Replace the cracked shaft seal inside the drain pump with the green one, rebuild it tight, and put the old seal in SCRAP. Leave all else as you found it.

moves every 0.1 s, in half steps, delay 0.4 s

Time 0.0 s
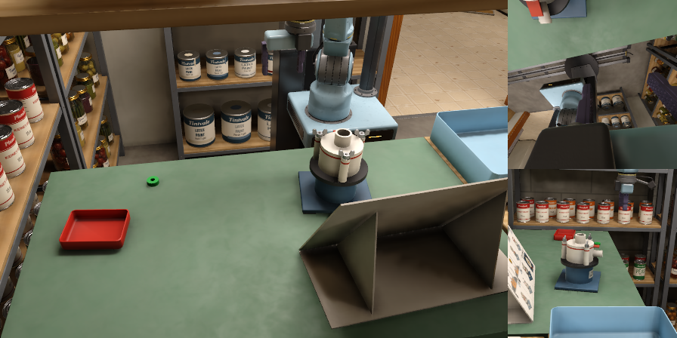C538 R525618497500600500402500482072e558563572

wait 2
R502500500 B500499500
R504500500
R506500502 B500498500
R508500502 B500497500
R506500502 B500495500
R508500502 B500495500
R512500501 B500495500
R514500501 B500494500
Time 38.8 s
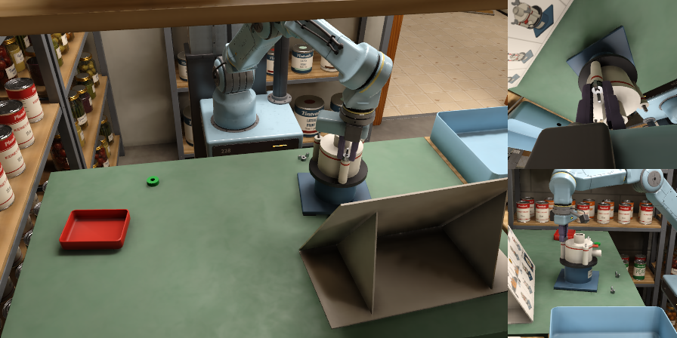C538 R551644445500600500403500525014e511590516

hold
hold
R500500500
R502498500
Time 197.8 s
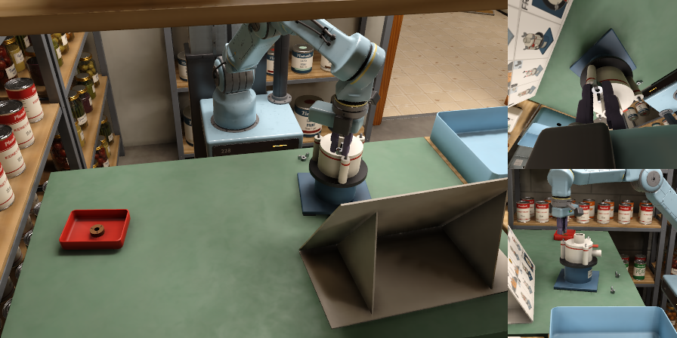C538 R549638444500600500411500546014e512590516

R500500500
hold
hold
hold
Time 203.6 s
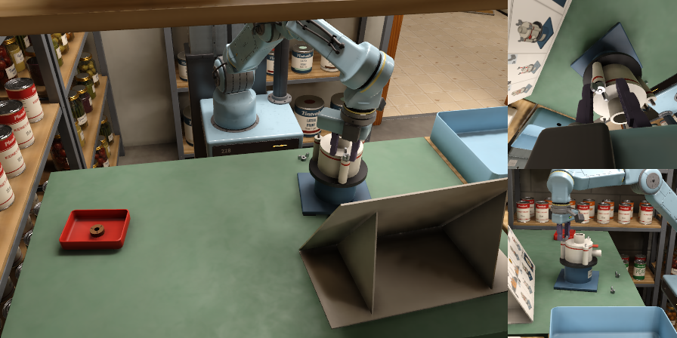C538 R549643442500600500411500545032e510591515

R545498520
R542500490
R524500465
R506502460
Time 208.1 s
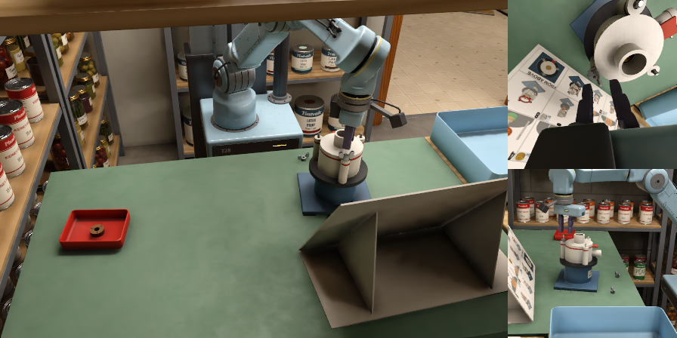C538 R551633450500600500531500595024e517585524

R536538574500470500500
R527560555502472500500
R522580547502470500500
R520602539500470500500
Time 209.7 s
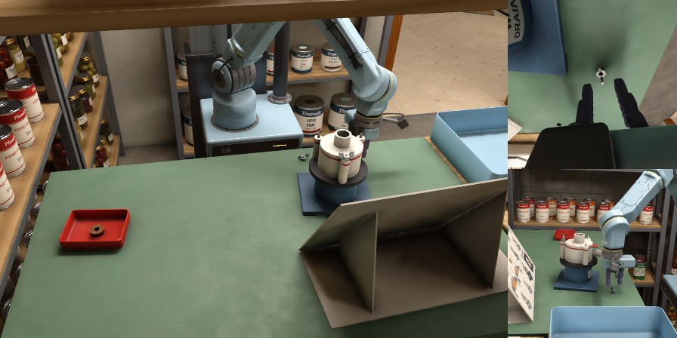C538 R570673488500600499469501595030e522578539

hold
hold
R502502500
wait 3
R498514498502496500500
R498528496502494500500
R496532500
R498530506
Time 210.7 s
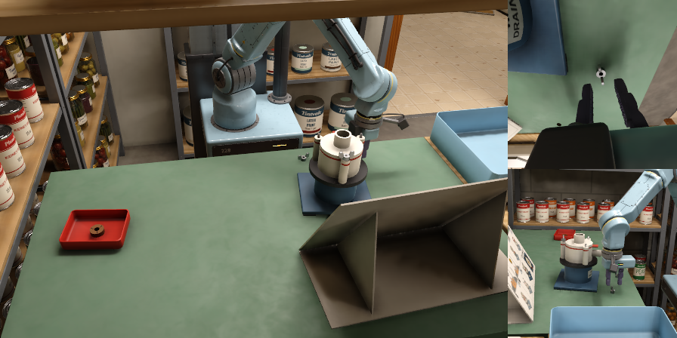C538 R571674488500600499469500595030e522578538

R496520508e498504492
R496512506500500500470
R496504506
hold
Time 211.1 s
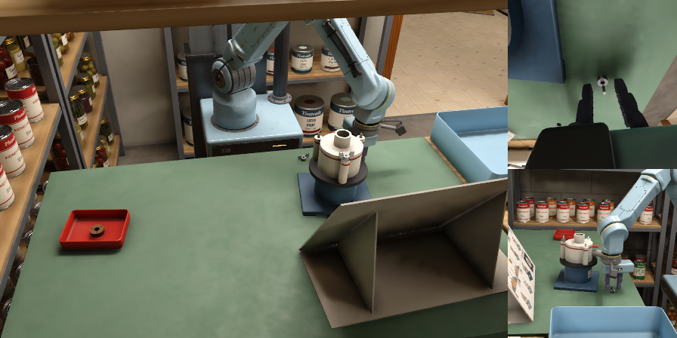C538 R570680489500600500466500594030e524580536

R500500502
hold
hold
R500476498500492500500
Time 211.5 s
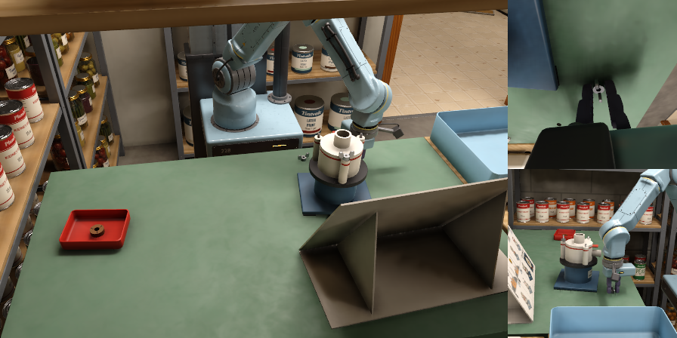C538 R569681490500600500466500594014e523580536

R500452496500480500500
R496438490500452500500
R493436484500422500500
R493436480500408500500
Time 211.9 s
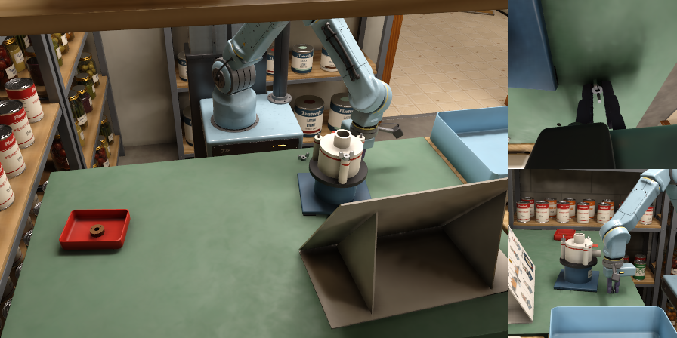C538 R569678490500600500462500593014e522580536

R493440480500408502500
R493442480500408502500
R493444482500410500500
R495446482502412500500
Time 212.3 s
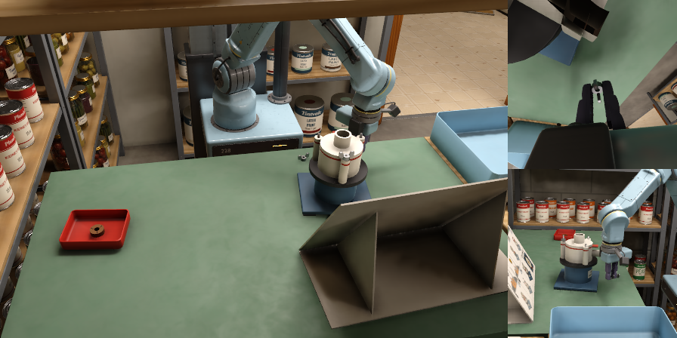C538 R568664486500600500418500557014e515576537

R495450480502410500500
R493452482500410500500
R493454482500412500500
R495454482500410502500e481506483
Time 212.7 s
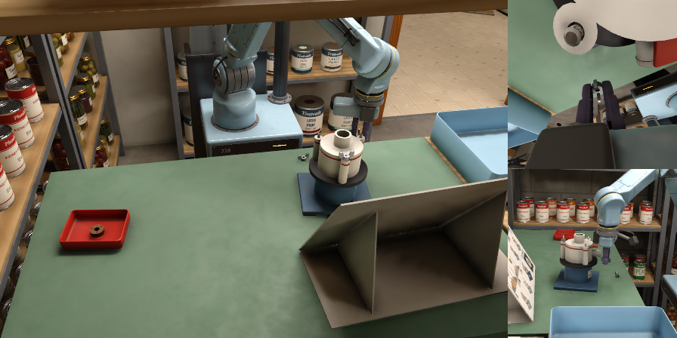C538 R567653483500600500400500501014e510575536

R493458480500410502500e477508477
R491470476500414500500e481510475
R491484472500418500500
R488494465502416500500
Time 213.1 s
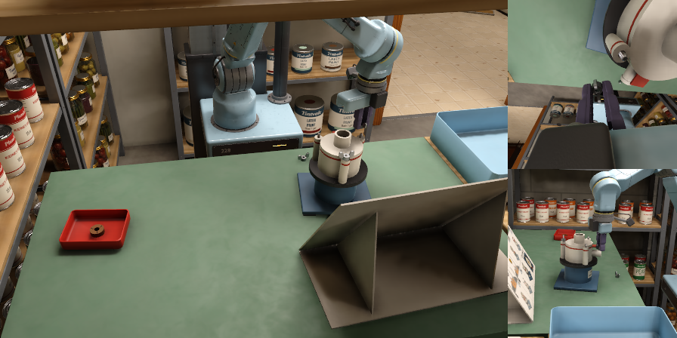C538 R565642479500600500422500438014e506576533

R486496461500418500500
R488500469500440500500
R493500482500466500500
R498500494500484500500
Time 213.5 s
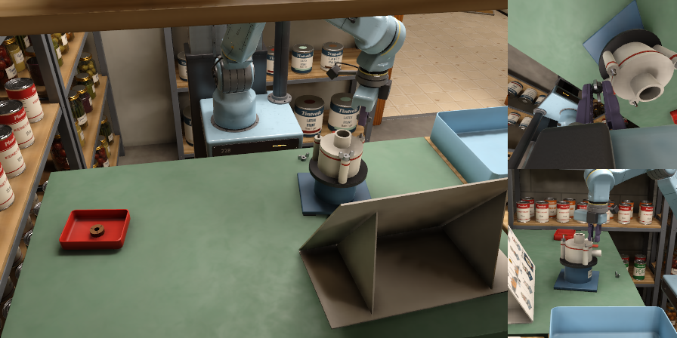C538 R563638472500600500475500403014e503578527

hold
hold
hold
hold
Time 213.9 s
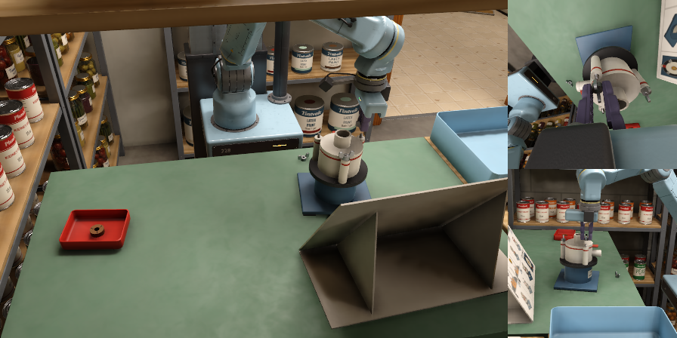C538 R561638468500600500506500400014e502581524

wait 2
R500506500
R498512500
R498518500
R500518500
R500516500
R500514500
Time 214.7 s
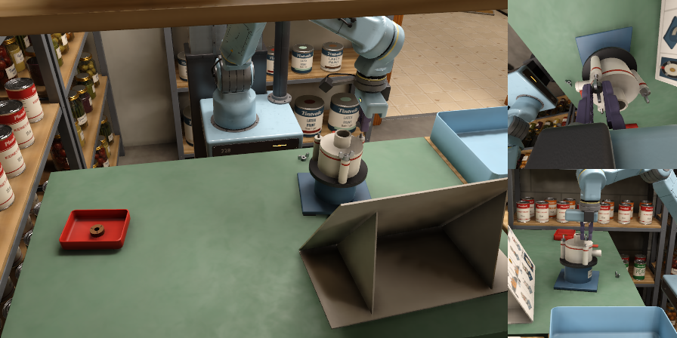C538 R561639468500600500506500400014e501581524

hold
hold
R498500500
hold
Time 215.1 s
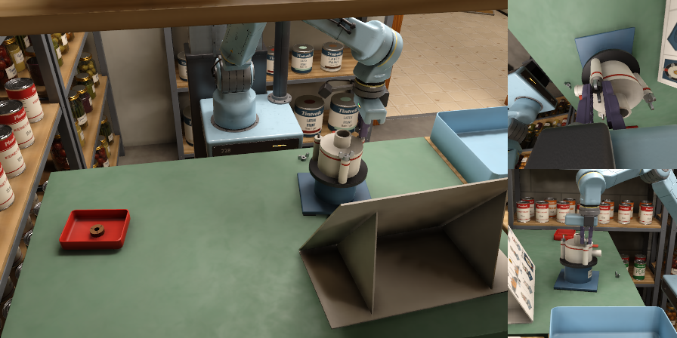C538 R561642468500600500506500400014e501581523

R500500500500502500518
hold
hold
hold
hold
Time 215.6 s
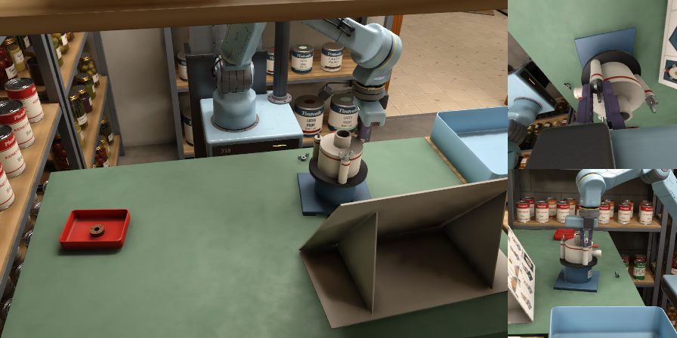C538 R561643468500600500505500400016e501581523

R502500504
R508500506
R522500497
R531502480
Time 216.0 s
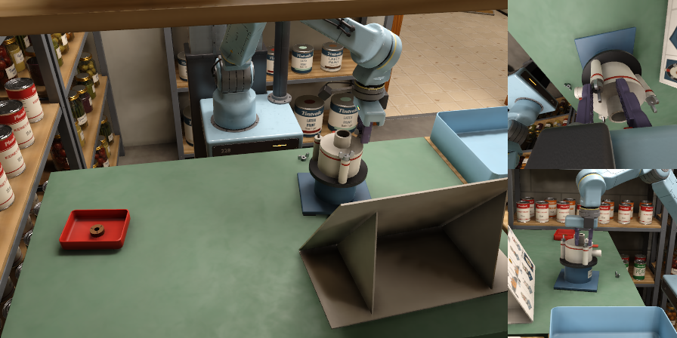C538 R561643468500600500505500400032e501581523

R516502465
R494502456
R468500470
R453500490
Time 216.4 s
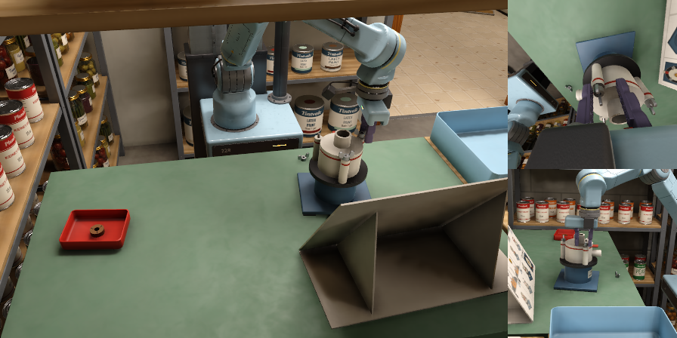C538 R565643467500600500505500400032e504583521

R457500516
R472500535
R506498544
R532498536e508496508
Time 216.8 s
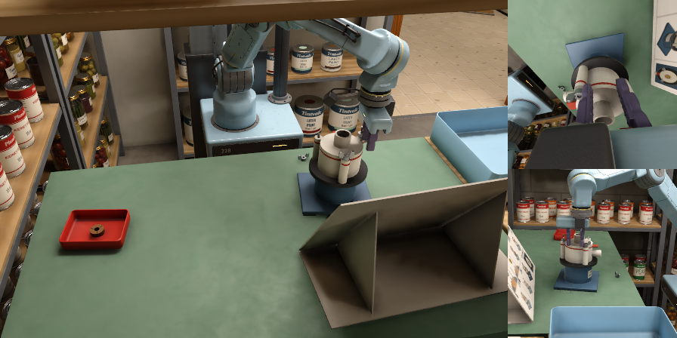C538 R560643461500600500505500400032e503585519

R549500510
R551500485
R526500467
R496500454
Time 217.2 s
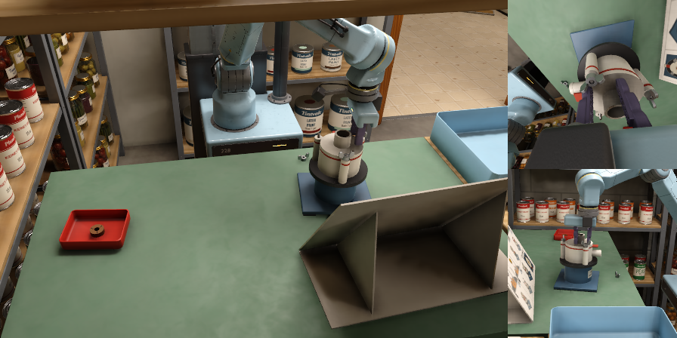C538 R559643468500600500505500400032e500581523

R468500468
R453502488
R457500516
R472500535
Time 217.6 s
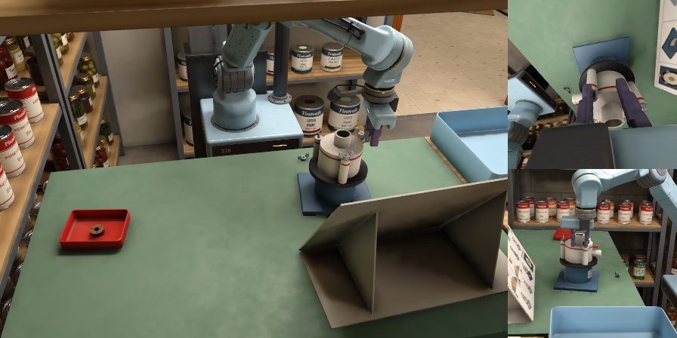C538 R565643463500600500505500400032e505586518

R504498542
R532498534
R549500512
R549500485
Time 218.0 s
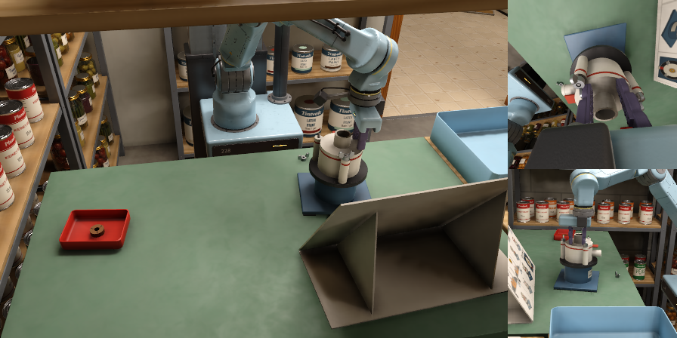C538 R557643466500600500505500400032e499582522

R526500465
R496502454
R468502468
R453500488
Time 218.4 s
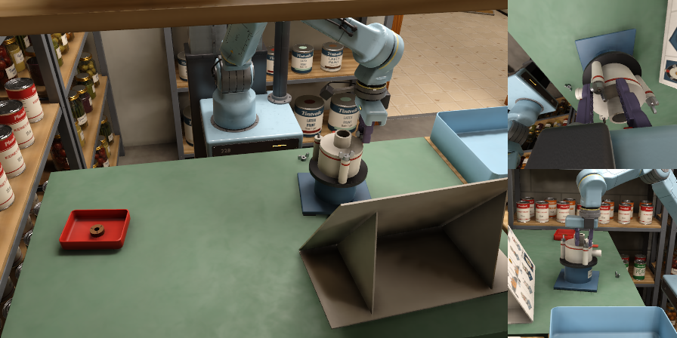C538 R566643466500600500505500400032e504583521

R457500514
R474500535
R506498544
R532498534
